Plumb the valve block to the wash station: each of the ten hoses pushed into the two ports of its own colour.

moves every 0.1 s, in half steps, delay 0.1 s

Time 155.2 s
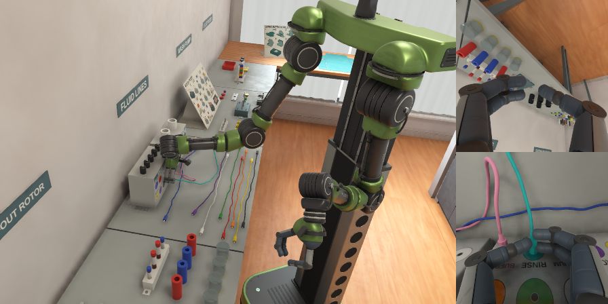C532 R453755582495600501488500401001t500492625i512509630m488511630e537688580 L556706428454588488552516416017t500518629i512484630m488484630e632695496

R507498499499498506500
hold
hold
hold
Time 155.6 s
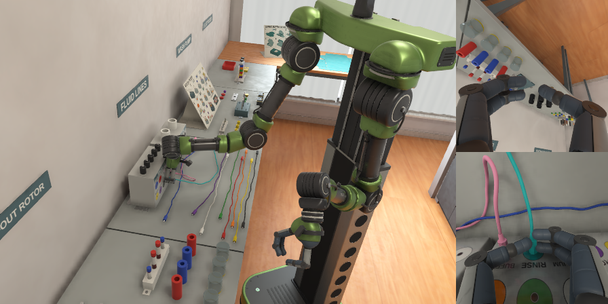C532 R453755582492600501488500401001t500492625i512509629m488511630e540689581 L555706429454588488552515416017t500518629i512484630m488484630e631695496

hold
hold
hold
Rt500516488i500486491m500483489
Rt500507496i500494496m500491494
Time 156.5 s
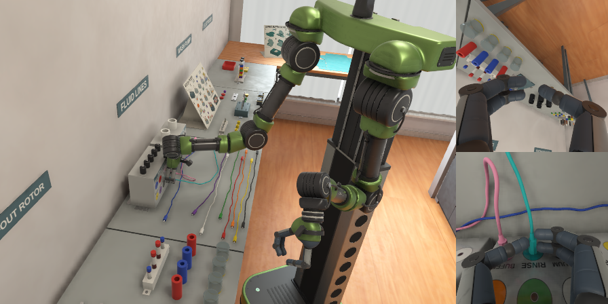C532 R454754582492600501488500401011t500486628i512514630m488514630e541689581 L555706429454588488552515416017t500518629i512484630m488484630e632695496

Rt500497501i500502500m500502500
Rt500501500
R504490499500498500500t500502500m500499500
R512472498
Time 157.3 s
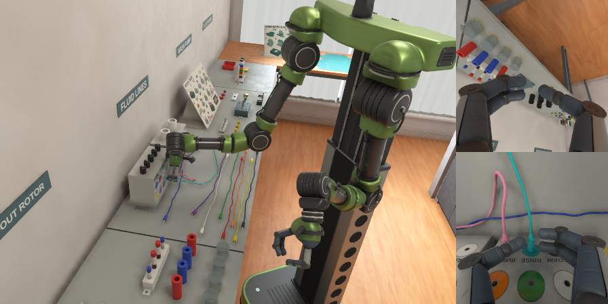C532 R457750581492600501494500400017t500482630i512517630m488517630e545691581 L555706429454588488552515416017t500518629i512484630m488484630e632695496

R614488412500428503500
R623494394500422503500
R627500386500420503500
R628502385500420503500
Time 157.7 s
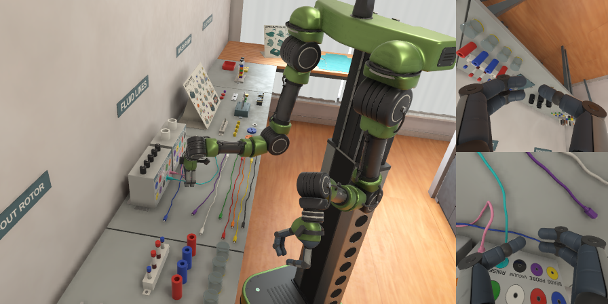C532 R472748569491600498529501404017t500482630i512517630m488516630e564696583 L555706429454588488552515416017t500518629i512484630m488484630e632695496

R630506387498420501500
R632508387498418501500
R634510389498416501500
R636514389497414500500
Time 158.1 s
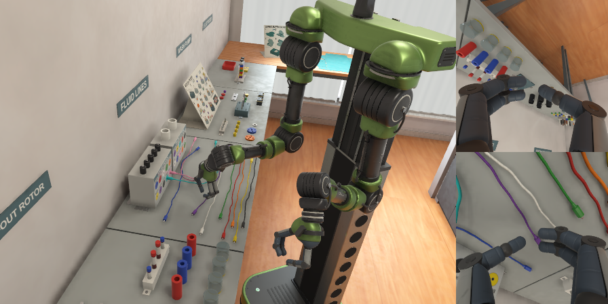C532 R495749548491599494570502429017t500482630i512517630m488516630e579697590 L555706428454588488552515416017t500518629i512484630m488484630e632695496

R633518391496416501500
R626520398496422501500
R608520414497434500500
R585520433497448500500
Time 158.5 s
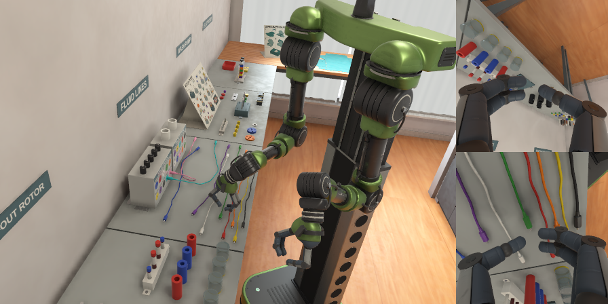C532 R513751533494599491592502462017t500482630i512517630m488516630e586695600 L555706428454588488552515416017t500518629i512484630m488484630e632695496

R558516454497464500500
R533510474
hold
R508502497499496498500
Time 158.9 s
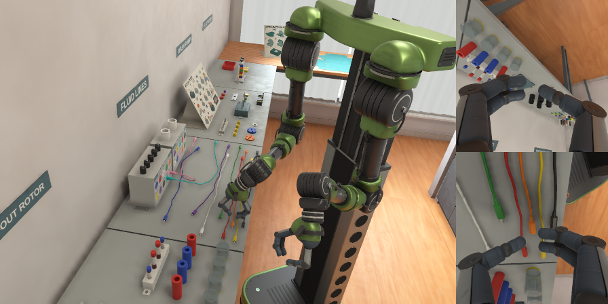C532 R524753524496599488599503485017t500482630i512517630m488516630e585695604 L555706428454588488552515416017t500518629i512484630m488484630e632695496

R503500500
hold
hold
hold
hold
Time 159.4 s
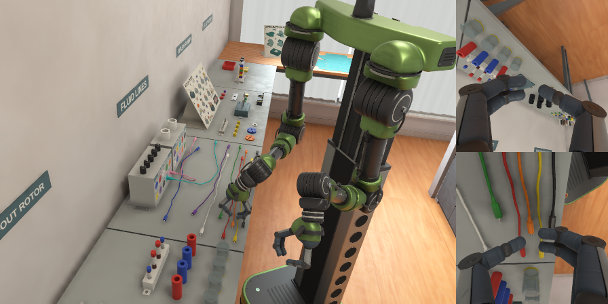C532 R524754524497599488599502486017t500482630i512517630m488516630e585695604 L555706428454588488552515416017t500518629i512484630m488484630e632695496

hold
hold
R501498502
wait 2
R501516507506500495500
R502534512512500493500
R500550513514500492500
R497554510512502493500
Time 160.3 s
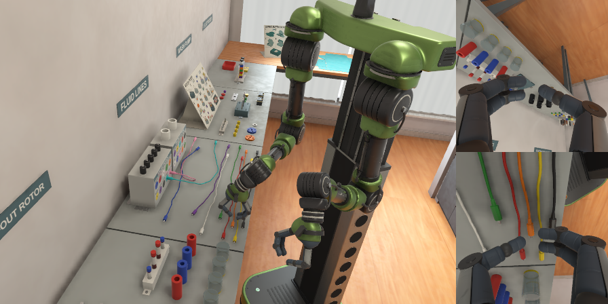C532 R524755525498599489599501486017t500482630i512517630m488516630e584695603 L555706428454588488552515416017t500518629i512484630m488484630e632695496

R489540509
R478524507
R469510506
R465504507
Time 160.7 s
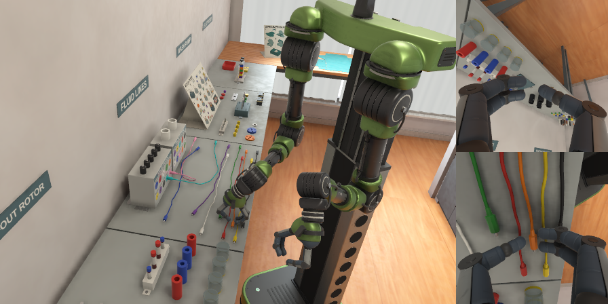C532 R523762526501600496599498486017t500482630i512517630m488516630e583696600 L555706428454588488552515416017t500518629i512484630m488484630e632695496

R462500507
R465498507
R474498506
R488500504
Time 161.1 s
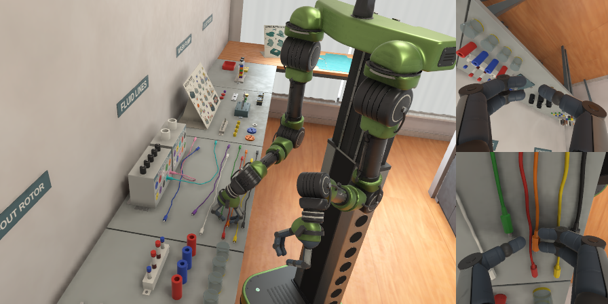C532 R517763527502600496599498485017t500482630i512517630m488516630e583696597 L555706428454588488552515416017t500518629i512484630m488484630e632695496

R507500499
R522500498
R533498497
R536498497
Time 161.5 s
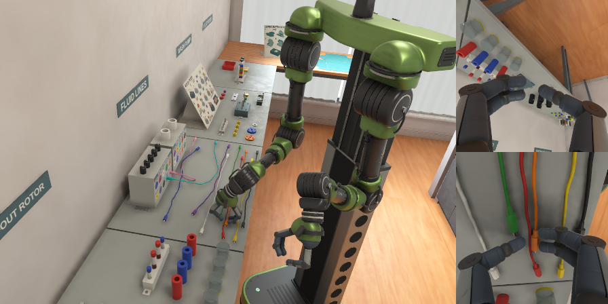C532 R516763527501600496599498485017t500482630i512517630m488516630e582696597 L555706428454588488552515416017t500518629i512484630m488484630e632695496

R537498496
R536498494
R527500496
hold
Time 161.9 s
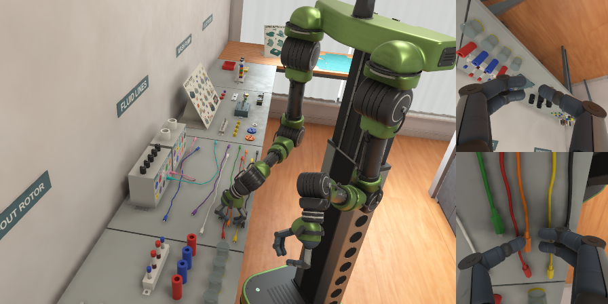C532 R522763526501600496599498485017t500482630i512517630m488516630e583696599 L555706428454588488552515416017t500518629i512484630m488484630e632695496

R504506502495500504500
R497510502489500506500
R492512503488500507500
R492512503488498507500
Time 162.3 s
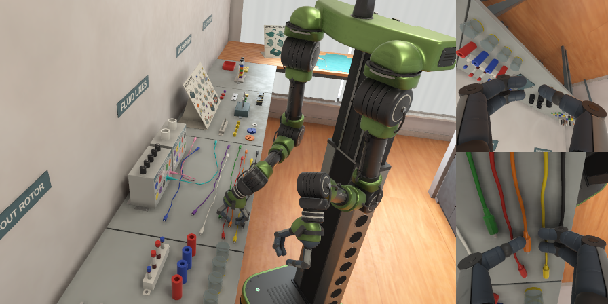C532 R523763526500600494599499485017t500482629i512517630m488516630e584695601 L555706428454588488552515416017t500518629i512484630m488484630e632695496

R497510502491500505500
R498506501
R501504502
R500502500498500501500t500504500i500497501m500496500
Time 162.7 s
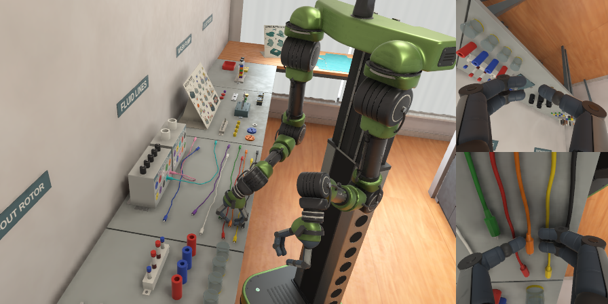C532 R522765526497599489599501486017t500482629i512517630m488516630e585695603 L555706429454588488552515416017t500518629i512484630m488484630e632695496

Rt500505500i500496501m500495500
Rt500505500m500495500
Rt500505500i500496500m500495500
Rt500500499i500496501m500500499
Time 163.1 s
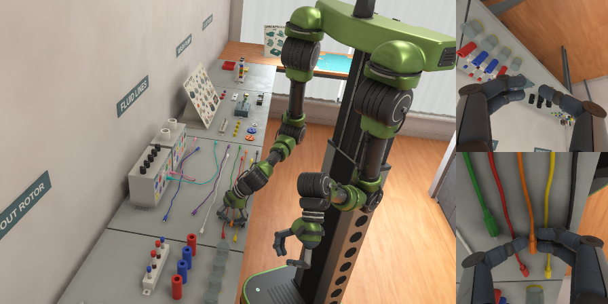C532 R522765526497599488599502486011t500486630i512515630m488513631e585695603 L555706428454588488552515416017t500518629i512484630m488484630e632695496

Rt500499500i500496501m500501500
Ri500496501
Ri500495500
Ri500495500
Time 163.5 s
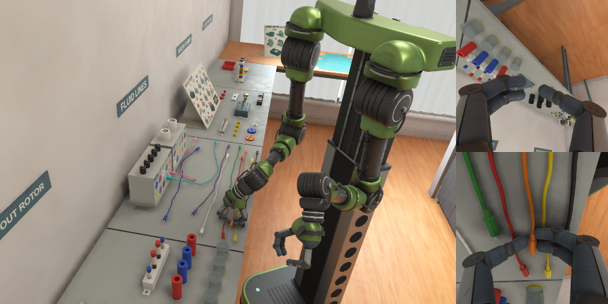C532 R522765526497599488599502486009t500486630i512511630m488513631e585695603 L555706428454588488552515416017t500518629i512484630m488484630e632695496

Rt500501499i500499500m500499500
Rt500511493i500494496m500492496
Rt500519486i500487492m500485492
Rt500523481i500482489m500481488
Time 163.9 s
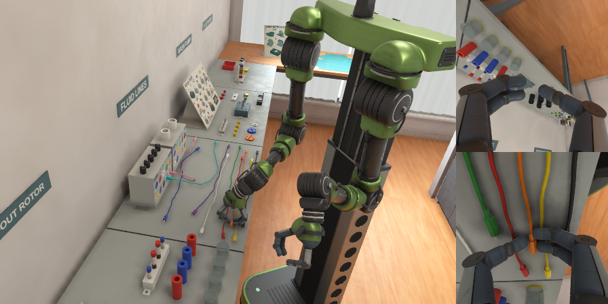C532 R522765526497599488599502486006t500487629i512509630m488512631e585695603 L555706428454588488552515416017t500518629i512484630m488484630e632695496

Rt500519484i500482488
Rt500518486
hold
hold
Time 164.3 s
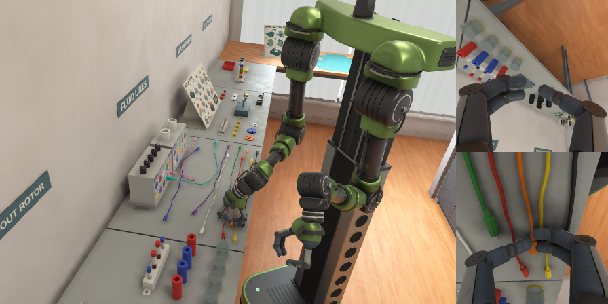C532 R522765526497599488599502486001t500492625i512509630m488512630e585695603 L555706428454588488552515416017t500518629i512484630m488484630e632695496

hold
hold
R495484507500502500500
R488466514500508500500
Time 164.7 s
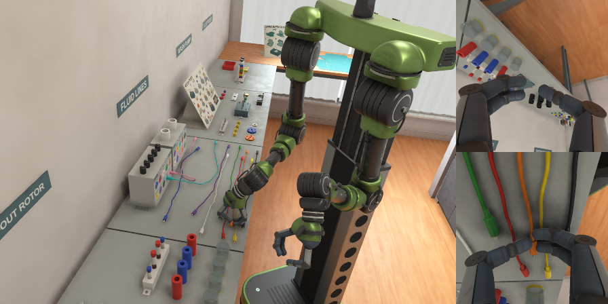C532 R522765526497599488599502486001t500492625i512509629m488512630e585695603 L555706428454588488552515416017t500518629i512484630m488484630e632695496

R472440532499520498500
R456418550499534496500
R435408575499550496500
R418410596499564493500
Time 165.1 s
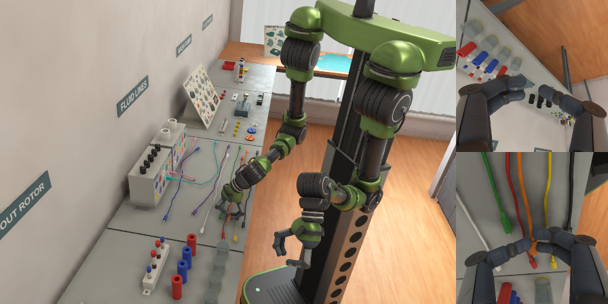C532 R520759529496599488598501480001t500492626i512509629m488512630e587695603 L555706428454588488552515416017t500518629i512484630m488484630e632695496

R405422612499574493500
R399436621498580491500
R397452628497582492500
R395464632498582494500
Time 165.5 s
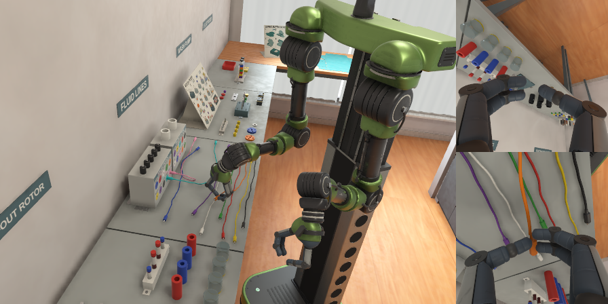C532 R505745546496599488583496444001t500492626i512509629m488512630e588695597 L555706428454588488552515416017t500518629i512484630m488484630e632695496

R396476636496584495500
R397484641496584495500
R396490642495586497500
R396494639495584497500
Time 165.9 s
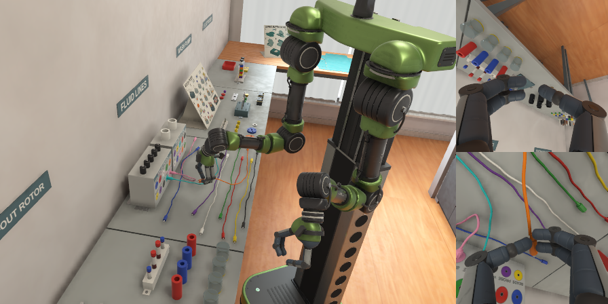C532 R488740566494599487550491414001t500492626i512509629m488512630e580697589 L555706428454588488552515416017t500518629i512484630m488484630e632695496

R400498625495582497500
R408500606495576497500
R420500576496562498500
R436500548497544500500
